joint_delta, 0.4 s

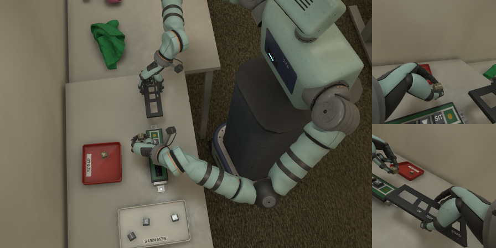R joints 55 61 -46 128 67 -93 123, 492 -146 81, 9 37 -93, 97 -25 0, 33, tips 12 9 104, 13 71 105, 5 38 53. L joints 53 29 -29 89 79 -63 65, 587 5 87, -14 -74 -66, -98 19 0, 7, tips 13 -25 105, 13 -52 106, 6 -37 56. Torso joints 219. Camera 627 492 1239, -15 -38 -91, -92 39 0

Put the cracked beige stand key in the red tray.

R500501500501500500500485t502527495i502473496m500500501 L584438519257488584391493t501490497i501509497m500499498
